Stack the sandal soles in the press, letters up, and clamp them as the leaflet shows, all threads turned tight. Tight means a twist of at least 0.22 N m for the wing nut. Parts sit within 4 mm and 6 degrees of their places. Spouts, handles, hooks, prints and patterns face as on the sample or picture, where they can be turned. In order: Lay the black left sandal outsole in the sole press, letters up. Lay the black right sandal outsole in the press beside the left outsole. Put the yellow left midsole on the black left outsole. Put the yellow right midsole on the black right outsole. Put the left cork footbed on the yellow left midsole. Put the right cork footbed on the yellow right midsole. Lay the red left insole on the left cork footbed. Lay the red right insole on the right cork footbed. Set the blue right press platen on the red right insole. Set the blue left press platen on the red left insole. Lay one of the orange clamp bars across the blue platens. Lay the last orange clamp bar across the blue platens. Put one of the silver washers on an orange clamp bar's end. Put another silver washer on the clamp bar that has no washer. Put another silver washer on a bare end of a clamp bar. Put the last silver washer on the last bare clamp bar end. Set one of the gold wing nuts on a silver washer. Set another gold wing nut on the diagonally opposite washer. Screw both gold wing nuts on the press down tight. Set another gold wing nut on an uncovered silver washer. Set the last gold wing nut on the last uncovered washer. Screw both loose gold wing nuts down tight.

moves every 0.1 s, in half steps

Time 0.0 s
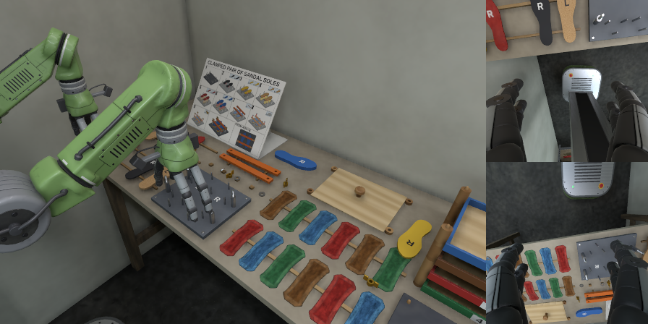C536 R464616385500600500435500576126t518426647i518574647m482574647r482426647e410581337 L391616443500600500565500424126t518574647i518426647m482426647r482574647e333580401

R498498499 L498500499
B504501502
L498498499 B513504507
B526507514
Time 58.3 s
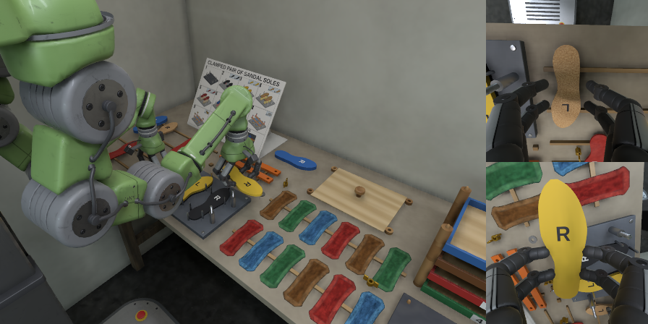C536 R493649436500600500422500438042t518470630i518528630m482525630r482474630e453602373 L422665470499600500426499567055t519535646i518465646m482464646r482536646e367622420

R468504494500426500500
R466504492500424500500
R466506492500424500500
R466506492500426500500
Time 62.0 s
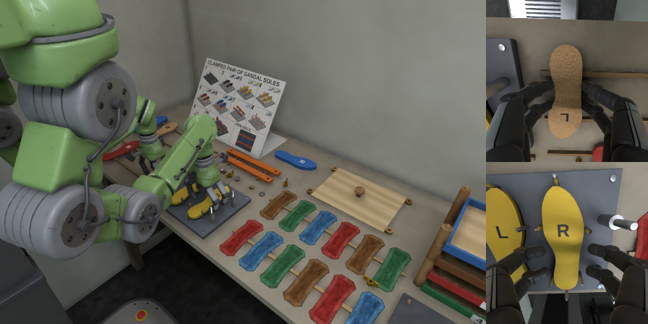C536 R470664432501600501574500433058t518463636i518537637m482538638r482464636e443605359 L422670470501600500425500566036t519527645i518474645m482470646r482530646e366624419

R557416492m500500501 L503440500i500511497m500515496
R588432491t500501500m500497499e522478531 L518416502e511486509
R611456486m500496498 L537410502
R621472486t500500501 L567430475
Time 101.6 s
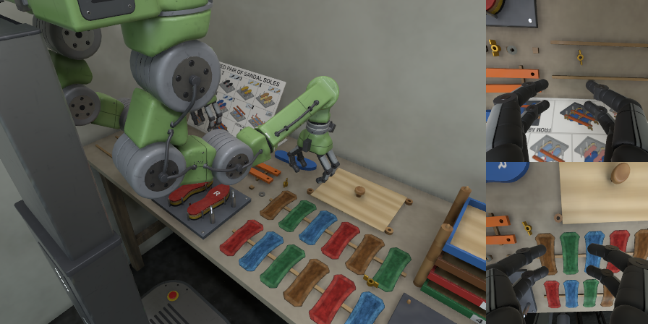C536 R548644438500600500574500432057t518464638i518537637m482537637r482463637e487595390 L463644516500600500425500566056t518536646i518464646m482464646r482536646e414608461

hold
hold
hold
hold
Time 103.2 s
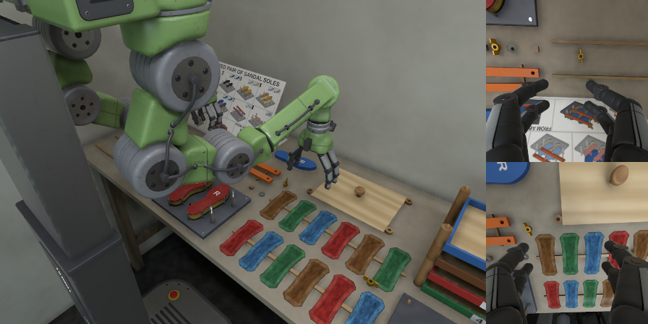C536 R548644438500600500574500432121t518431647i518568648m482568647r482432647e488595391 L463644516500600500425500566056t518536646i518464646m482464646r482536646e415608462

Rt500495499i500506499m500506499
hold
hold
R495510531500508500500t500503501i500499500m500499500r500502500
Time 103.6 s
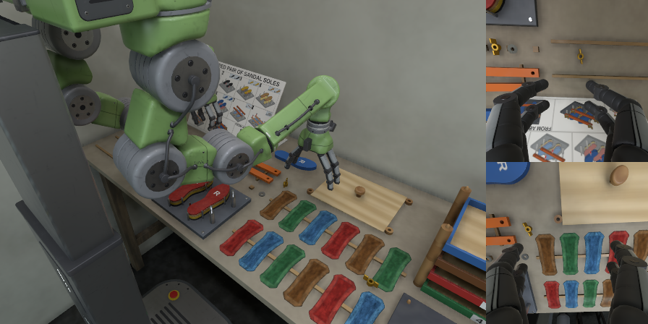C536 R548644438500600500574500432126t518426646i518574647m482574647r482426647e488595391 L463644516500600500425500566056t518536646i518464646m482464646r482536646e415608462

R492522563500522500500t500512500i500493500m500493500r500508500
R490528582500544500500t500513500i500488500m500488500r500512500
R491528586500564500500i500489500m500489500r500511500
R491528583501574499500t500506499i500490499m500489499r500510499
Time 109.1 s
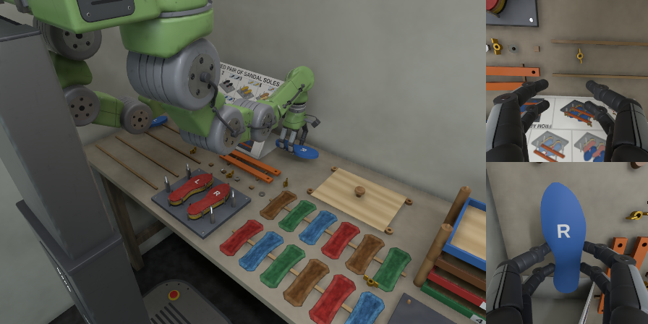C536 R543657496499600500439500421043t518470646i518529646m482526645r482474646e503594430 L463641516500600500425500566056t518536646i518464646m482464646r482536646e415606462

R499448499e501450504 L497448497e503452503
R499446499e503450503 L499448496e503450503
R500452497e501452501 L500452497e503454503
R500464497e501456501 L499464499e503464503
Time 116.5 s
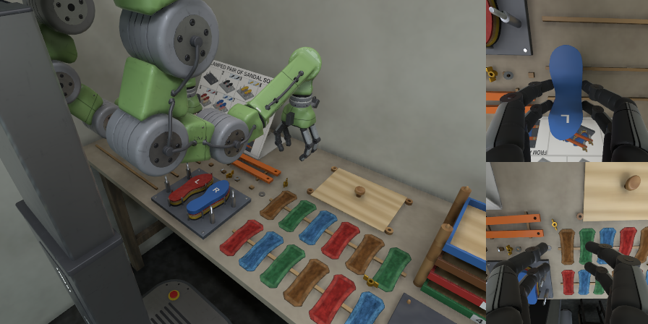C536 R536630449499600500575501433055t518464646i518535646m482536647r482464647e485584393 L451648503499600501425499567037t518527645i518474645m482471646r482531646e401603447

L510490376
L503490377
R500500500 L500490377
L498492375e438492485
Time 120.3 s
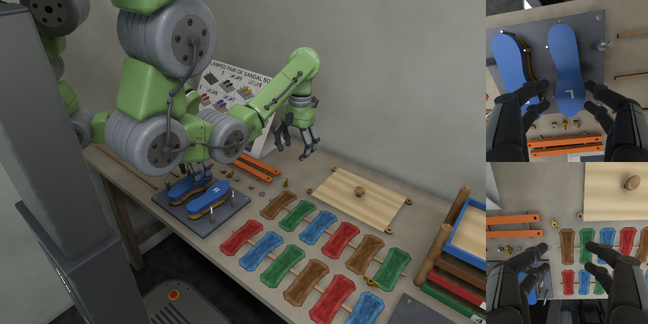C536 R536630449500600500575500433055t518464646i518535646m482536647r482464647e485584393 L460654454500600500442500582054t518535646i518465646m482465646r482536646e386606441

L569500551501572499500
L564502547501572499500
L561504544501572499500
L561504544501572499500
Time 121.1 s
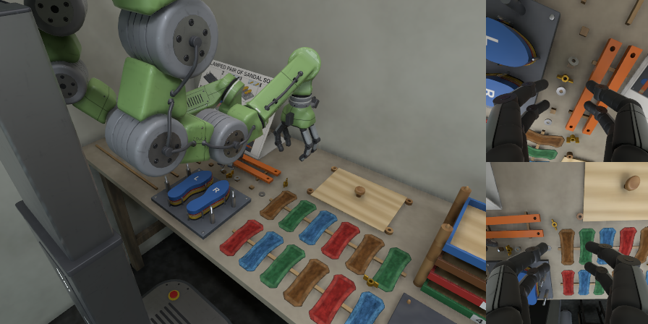C536 R536630449500600500575500433055t518464646i518535646m482536647r482464647e485584393 L490656475499600500545501590056t518536646i518464646m482464646r482536646e418602450

L563524546501556499500
L541534531500534497500
L516538512
L501526501
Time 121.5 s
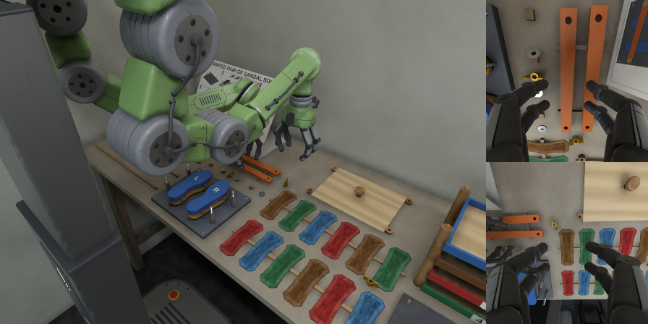C536 R537630449500600500575500433055t518464646i518535646m482536647r482464647e485584393 L499663482499600499567501574056t518536646i518464646m482464646r482536646e427601455

hold
hold
L499498499501500499500
Lt500497500i500503500m500502500r500497500
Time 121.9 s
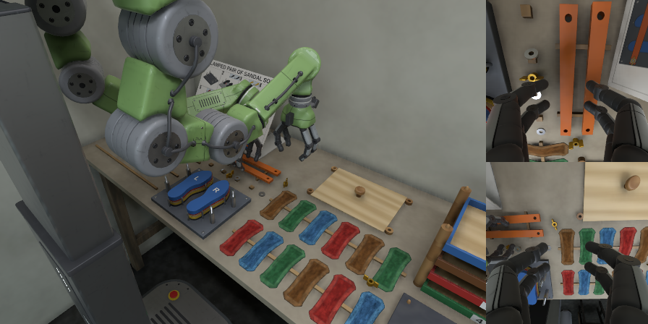C536 R536630449500600500575500433055t518464646i518535646m482536647r482464647e485584393 L499664482500600500567500575056t518536646i518464646m482464646r482536646e427601455

L497502500t500492500i500508500m500508500r500492500
Lt500488500i500512500m500512500r500488500
L497508500t500489500i500512500m500512500r500488500
L497514500t500497499i500505499m500505499r500495499
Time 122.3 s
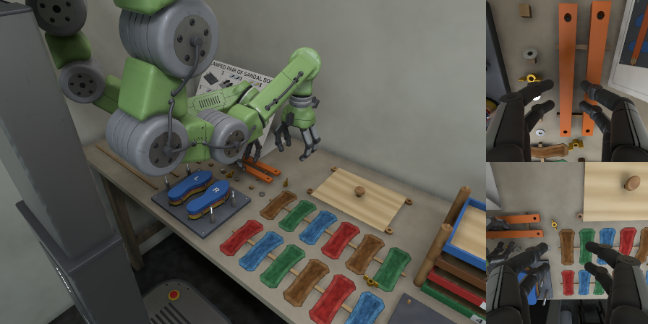C536 R536630449500600500575500433055t518464646i518535646m482536647r482464647e485584393 L499665482500600500567500575035t518525646i518474646m482474646r482526647e427601454

L497516500t500499500i500501500m500501500r500499500
L499516499t500499500i500501500m500501500r500499500
L499514499t500494499i500508498m500508498r500492498
L499510499t500499500i500501500m500501500r500499500
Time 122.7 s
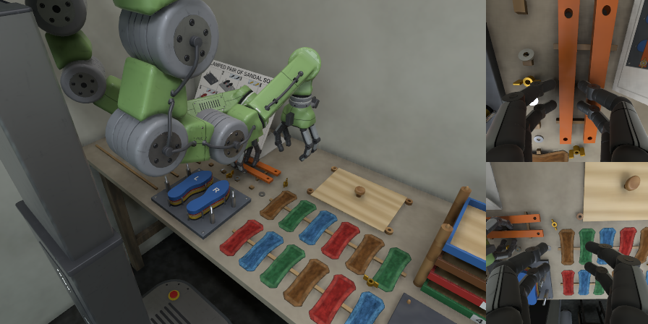C536 R536630449500600500575500433055t518464646i518535646m482536647r482464647e485584393 L499669482500600500567500575030t518522646i518477646m482477646r482523646e427602455

Lt500498500i500503500m500503500r500497500
Lt500495499i500507499m500507499r500493499
L497500500t500490497i500514496m500514496r500486496
Lt500502501i500498501m500498501r500502501
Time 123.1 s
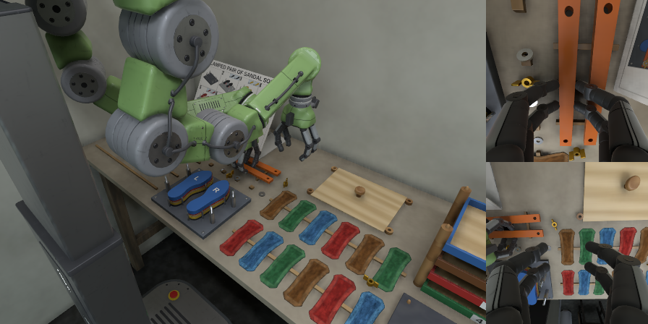C536 R536630449500600500575500433055t518464646i518535646m482536647r482464647e485584393 L499670482500600500567499575021t518518645i518482646m482482645r482518645e427602454

Li500496501m500495501r500505501
Lt500505501i500495501
Lt500495499i500507498m500507498r500493498
L499500499t500488496i500518494m500518494r500483494
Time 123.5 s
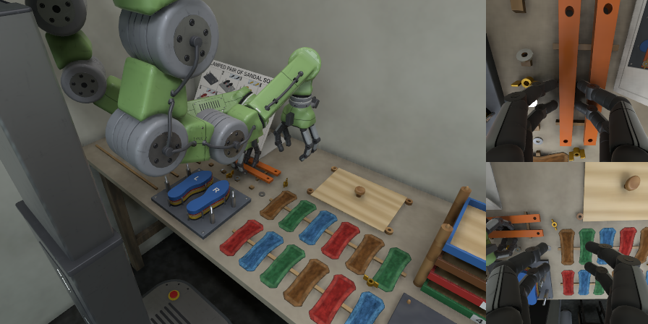C536 R536630449500600500575500433055t518464646i518535646m482536647r482464647e485584393 L499670482500600500567499575027t518522646i518479646m482479646r482520646e427602455

Lt500482494i500525491m500525491r500476491
L499500499t500486494i500521491
Lm500520492
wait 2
Lt500487495
L495486494
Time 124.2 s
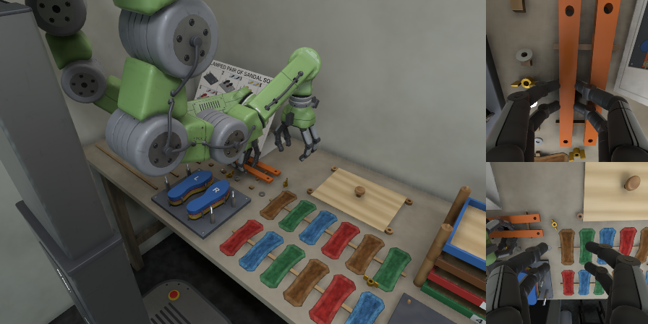C536 R536630449500600500575500433055t518464646i518535646m482536647r482464647e485584393 L499670482500600500567500575019t518517646i518483645m482483645r482517645e427602455

L488462487
L471444467
L445438442
L426442421
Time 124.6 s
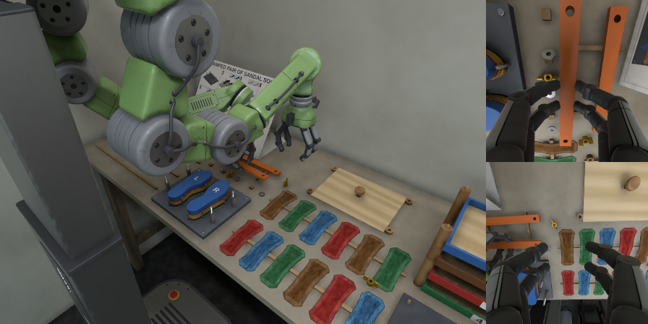C536 R537630449500600500575501433055t518464646i518535646m482536647r482464647e485584393 L493661475501600500567499575019t518518646i518483645m482483645r482517646e419603450

L421448412
L423458414
L429464421
L443474436
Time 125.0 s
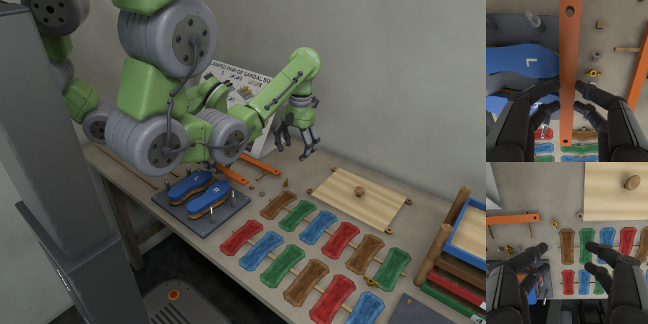C536 R536630448500600500575500433055t518464646i518535646m482536647r482464647e485584393 L476652457501600501567499575019t518518646i518483645m482483646r482517646e401603444

L457490452
L473500470
L488500487
L496498496
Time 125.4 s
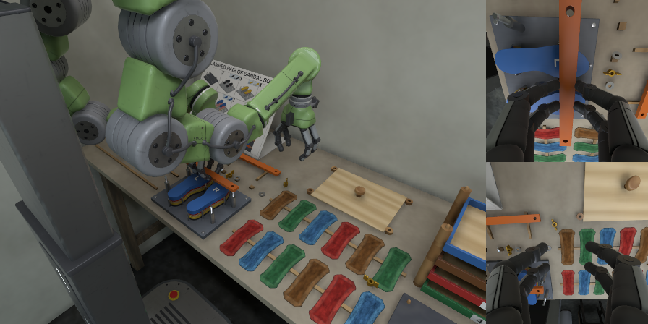C536 R536630449500600500575500433055t518464646i518535646m482536647r482464647e485584393 L470651450501600501567499575019t518518646i518483645m482483646r482517646e394603443

hold
hold
L499500496
L499502493499498499500
hold
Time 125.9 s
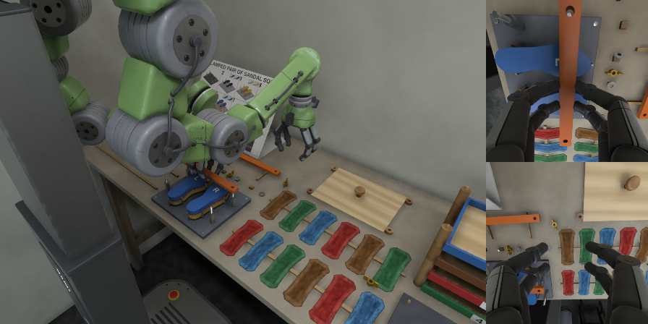C536 R536630449500600500575500433055t518464646i518535646m482536647r482464647e485584393 L470652449501600500566500575019t518518646i518483645m482483646r482517646e394603443

L499498499
L497502500
L497508500
L499512499
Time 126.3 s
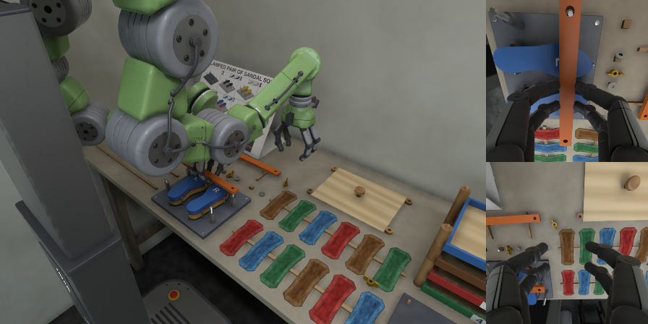C536 R536630449500600500575500433055t518464646i518535646m482536647r482464647e485584393 L470653449501600500566500575019t518518646i518483645m482483646r482517646e394603443

L499514499
L499514499
L499514499
L499512499
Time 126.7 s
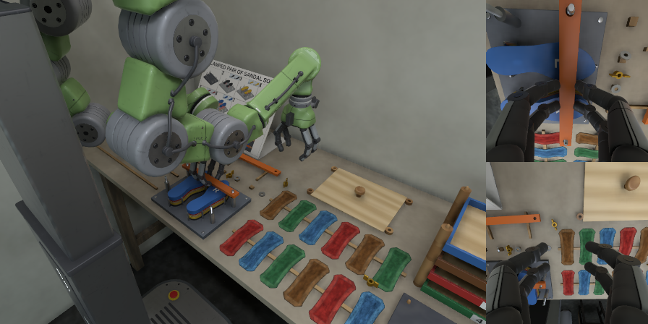C536 R536630449500600500575500433055t518464646i518535646m482536647r482464647e485584393 L470657449501600500566500575019t518518646i518483645m482483646r482517646e394604443

L497508500
L497504500
hold
hold
L499500499t500493497i500510496m500511496r500489496
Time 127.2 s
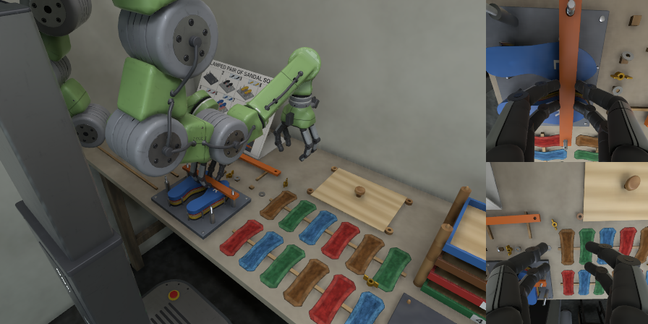C536 R536630449500600500575500433055t518464646i518535646m482536647r482464647e485584393 L470658449501600500566500575019t518518646i518483645m482483646r482517646e393605443

L499498499t500499500i500501500m500501500r500499500
Lt500501500i500499500m500499500r500501500
Lt500502500i500498500m500499500r500501500
Lt500502500i500498500m500498500r500502500
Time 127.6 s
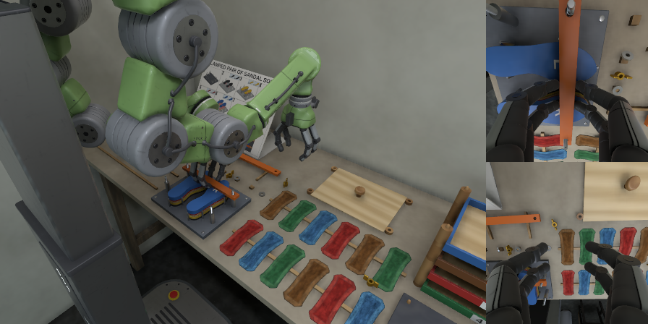C536 R536630449500600500575500433055t518464646i518535646m482536647r482464647e485584393 L470658449501600500566500575023t519520646i518481646m482481646r482520646e394605443

L499492499
L501472504
L511456515i500499500m500499500r500501500
L536466543t500501500i500498500m500498500r500502500
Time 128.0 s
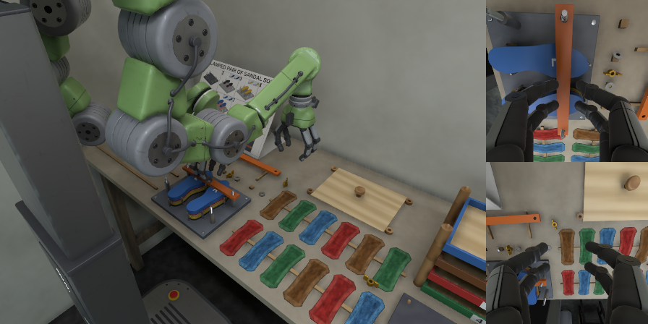C536 R536630449500600500575500433055t518464646i518535646m482536647r482464647e485584393 L472652452501600500566499575025t519520646i518480646m482479646r482521646e395604443

L563490573501498501500t500502500
L576512588
L579522591i500499500m500499500
L579528591501498499500i500499500
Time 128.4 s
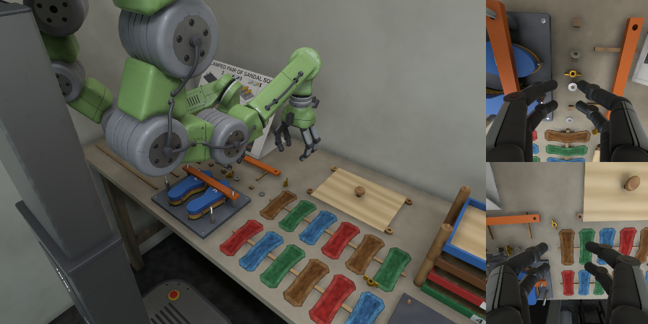C536 R536630449500600500575500433055t518464646i518535646m482536647r482464647e485584393 L489655471500600499565501576029t519522646i518478646m482478646r482522646e413602448

L576528591i500499500
L569526583501498499500i500499500
L563526573i500499500
L547528555
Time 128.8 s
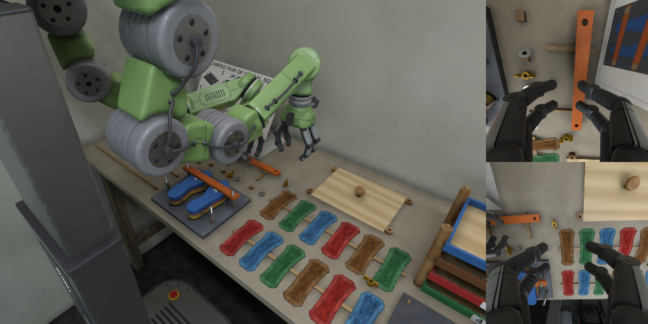C536 R536630449500600500575500433055t518464646i518535646m482536647r482464647e485584393 L504661488499600499564501577030t519522646i518477646m482478646r482522646e431599457

L528528534
L512518513
hold
hold
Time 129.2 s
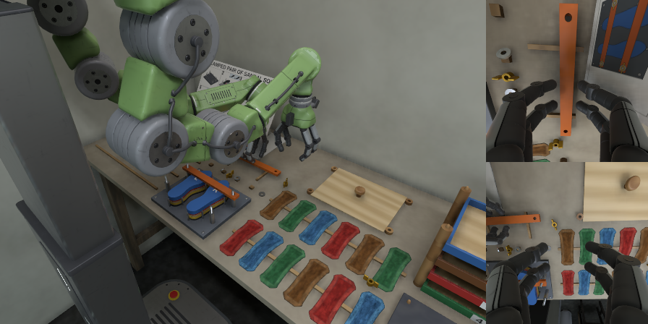C536 R536630449500600500575500433055t518464646i518535646m482536647r482464647e485584393 L506664491500600500564500577030t519522646i518477646m482478646r482522646e436597460

L497498500
L499500501
L499508501501500501500
L497516500
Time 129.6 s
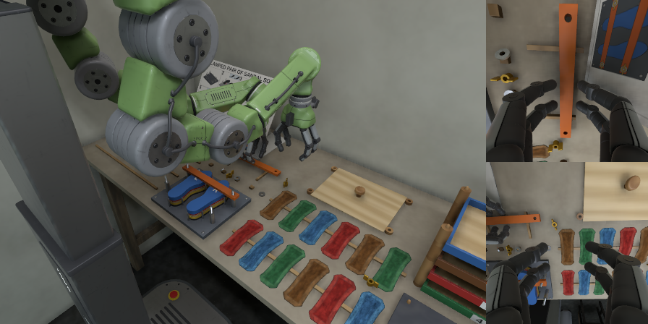C536 R536630449500600500575500433055t518464646i518535646m482536647r482464647e485584393 L506666491499600500564500577030t519522646i518477646m482478646r482522646e436598460

L499518499
L499518499
L497514500501500499500
L496510498
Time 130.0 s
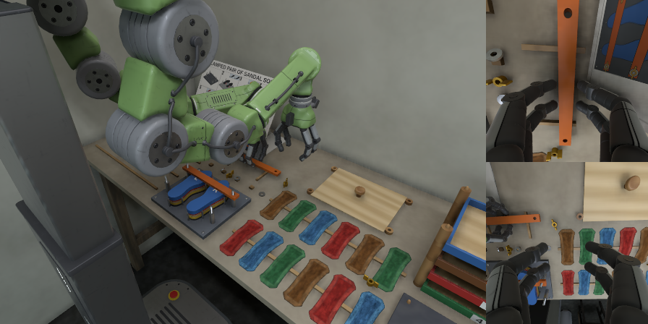C536 R536630449500600500575500433055t518464646i518535646m482536647r482464647e485584393 L506670491500600501564500577030t519522646i518477646m482478646r482522646e436598460

hold
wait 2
L497500500t500496500i500504500m500504500r500496500
Li500509500
L499500499r500496500
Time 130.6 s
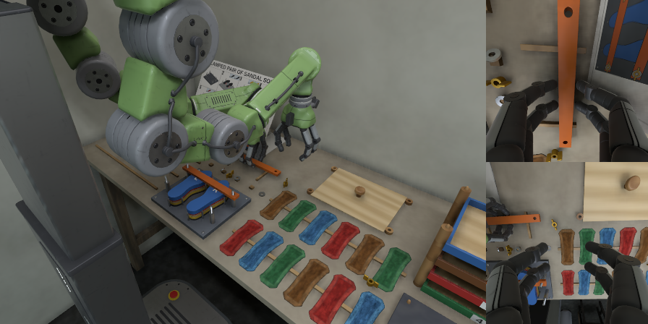C536 R536630449500600500575500433055t518464646i518535646m482536647r482464647e485584393 L506670491500600501564499577024t519520646i518480646m482480646r482520646e436598460

L499500499t500496500i500504500m500504500r500496500
Lt500501500i500498500m500499500r500496500
Lt500498500i500505499m500504499r500496499
Lt500492497i500515495m500513495r500488495
L497496500t500486494i500523491m500521491r500480491
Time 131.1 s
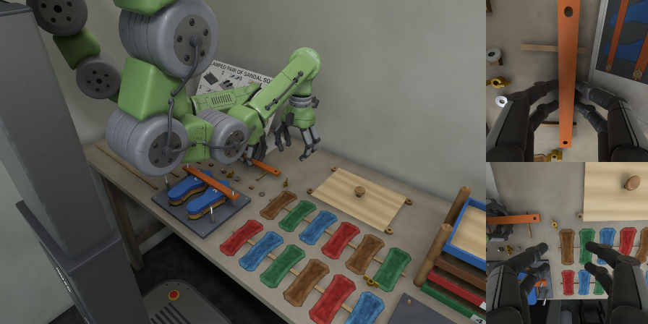C536 R536630449500600500575500433055t518464646i518535646m482536647r482464647e485584393 L506670491500600501564500577021t519518646i518482647m482481646r482518646e436598460

L497474500t500485494i500524490m500522491r500478490
L500452500
L500442500t500486494
L499446499i500522490
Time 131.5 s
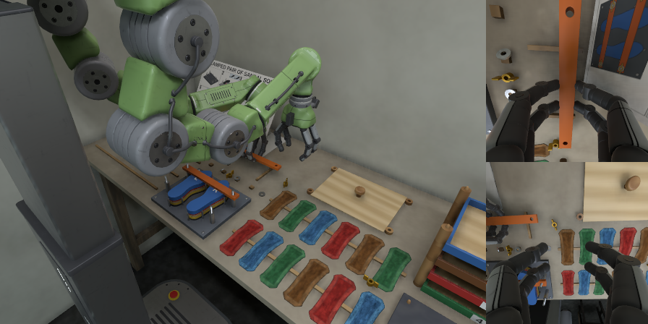C536 R536630449500600500575500433055t518464646i518535646m482536647r482464647e485584393 L506663491500600501564499577019t518517646i518483646m482483646r482517646e435598460

L499466499
L500484500
hold
hold
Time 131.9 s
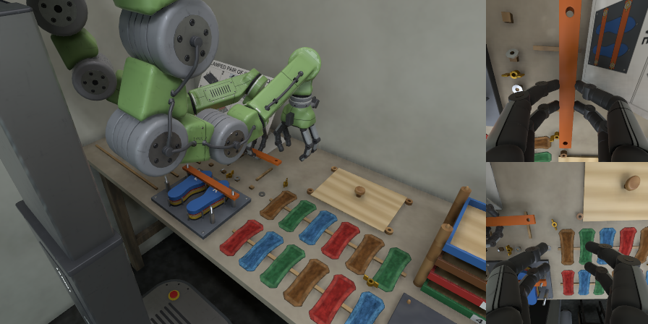C536 R536630449500600500575500433055t518464646i518535646m482536647r482464647e485584393 L506659491500600501564499577019t518517646i518483646m482483646r482517646e435597460

B499500500
B490500500
B476500500
B462500500
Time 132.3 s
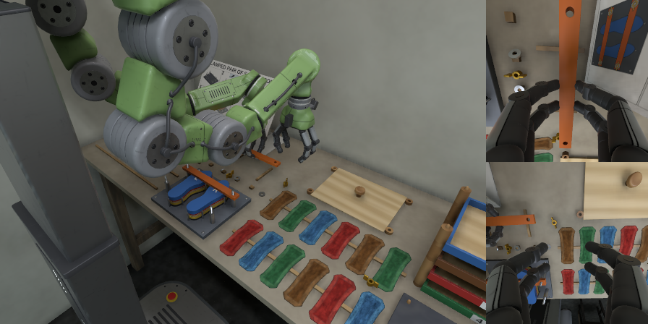C536 R534631447499600500575500433055t518464646i518535646m482536647r482464647e482584389 L504660489499600500564500577019t518517646i518483646m482483646r482517646e432597456

B458500499
B463500499
B477500500
hold
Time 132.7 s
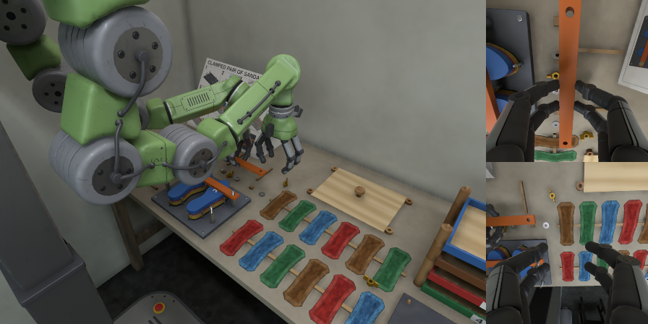C536 R521629431501600501574500433055t518464646i518535646m482536647r482464647e472584378 L491657474501600502564498577019t518517646i518483646m482483646r482517646e422597445

hold
hold
hold
hold
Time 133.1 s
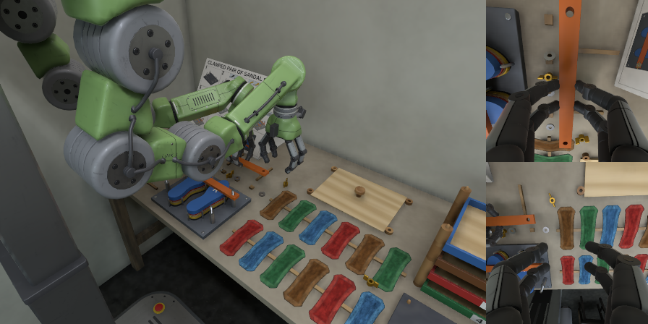C536 R525631436499600500575500433055t518464646i518535646m482536647r482464647e473584379 L495660479499600500564501577019t518517646i518483646m482483646r482517646e423597446

hold
hold
hold
hold
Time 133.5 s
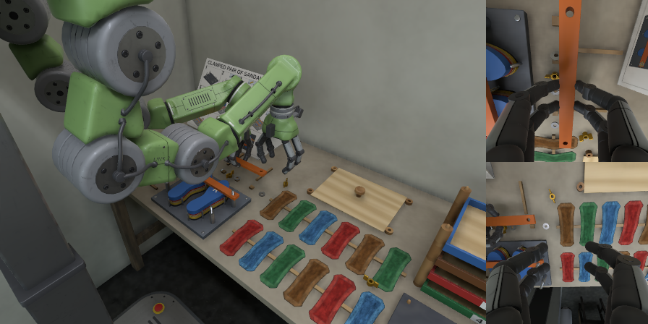C536 R522630433500600501575500433055t518464646i518535646m482536647r482464647e472584378 L493658476500600501564499577019t518517646i518483646m482483646r482517646e422597445

hold
L496470496
L484442482
L457442452
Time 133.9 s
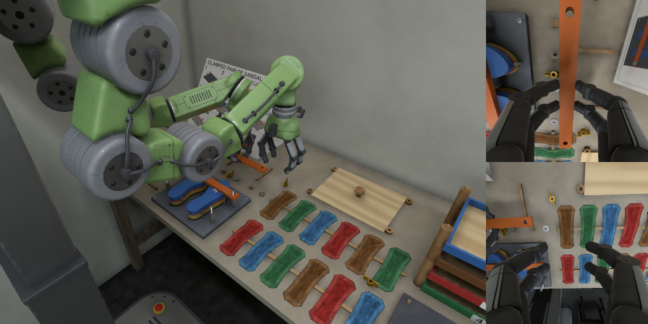C536 R524630435499600500575500433055t518464646i518535646m482536647r482464647e472584378 L493654476500600501564499577019t518517646i518483646m482483646r482517646e421596444

L431462423500502500500
L419480409
R497498500 L417492408499502501500
L417498405497502503500
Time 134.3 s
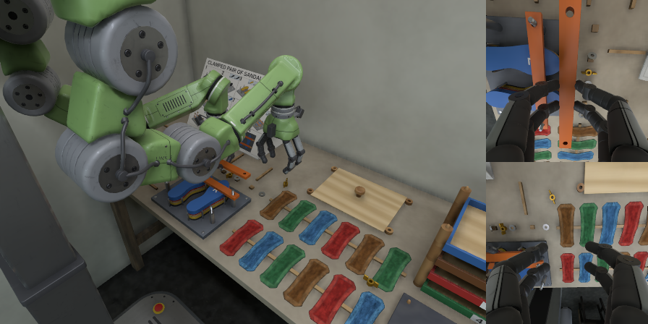C536 R523630434500600500575501433055t518464646i518535646m482536647r482464647e472584378 L477648458501600501565498576019t518517646i518483646m482483646r482517646e404600435

L419500406497504503500
L421500412
L429502421
L445510439
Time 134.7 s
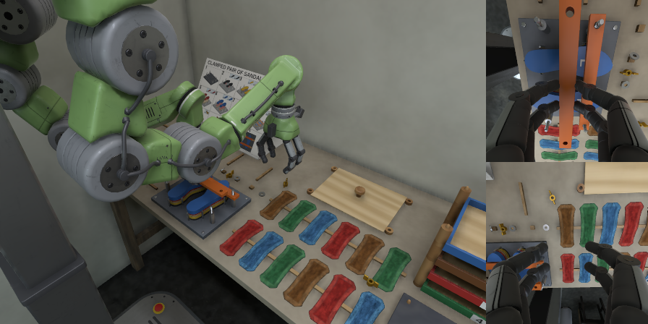C536 R523630434500600500575500433055t518464646i518535646m482536647r482464647e472584378 L461649440500600501566499575019t518517646i518483646m482483646r482517646e386602429

L463516458
L481510479
L493502493
hold
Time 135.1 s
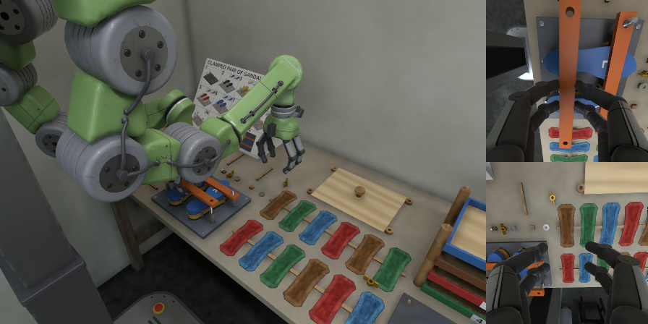C536 R523630434500600500575500433055t518464646i518535646m482536647r482464647e472584379 L456651434500600500566500575019t518517646i518483646m482483646r482517646e381603429

hold
R497498497
hold
hold
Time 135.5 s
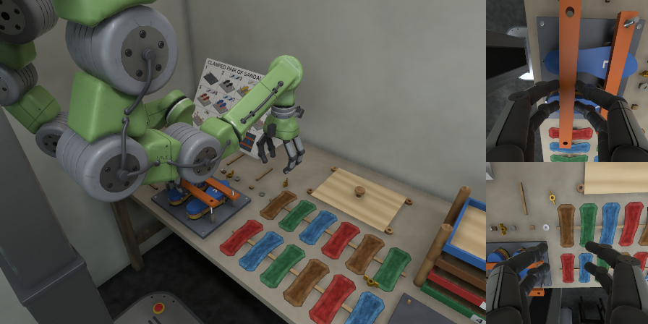C536 R523630434500600500575500433055t518464646i518535646m482536647r482464647e472584378 L456651434500600500566500575019t518517646i518483646m482483646r482517646e381603429

L497496497
hold
hold
hold
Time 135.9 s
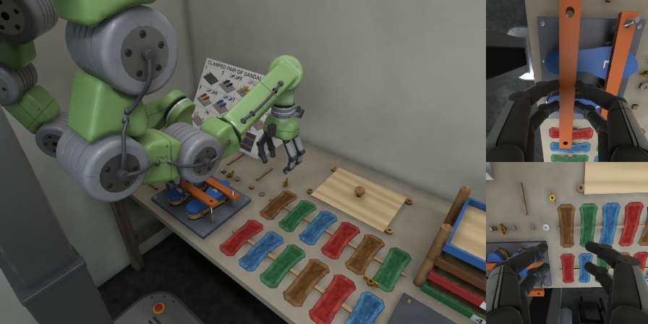C536 R523630434500600500575500433055t518464646i518535646m482536647r482464647e472584378 L456651434499600500566500575019t518517646i518483646m482483646r482517646e381603429

L496500496
L493504493501500499500
hold
L497500497
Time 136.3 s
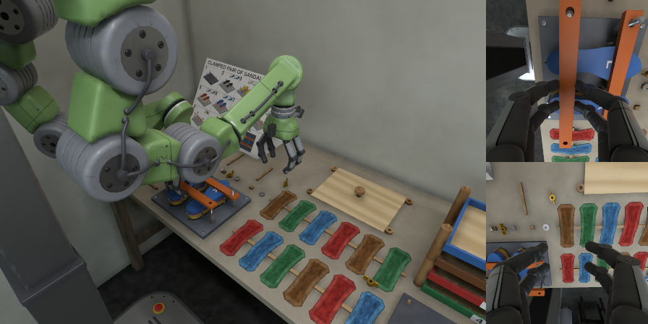C536 R523630434500600500575500433055t518464646i518535646m482536647r482464647e472584378 L455652433500600501566500575019t518517646i518483646m482483646r482517646e380604429

L499502499
L499506499
L499512499
L499514499
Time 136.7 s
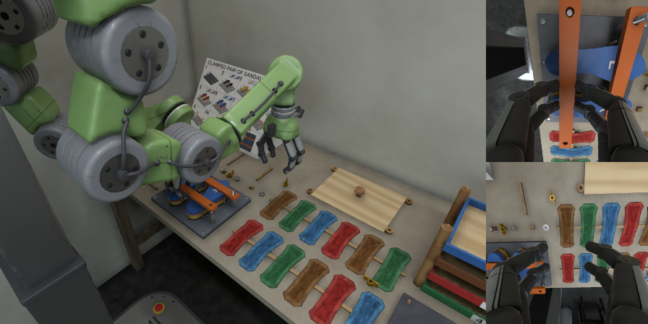C536 R523630434500600500575500433055t518464646i518535646m482536647r482464647e472584378 L455655433500600501566500575019t518517646i518483646m482483646r482517646e379604429

L499514499
L499514499
L499512499
L499508499
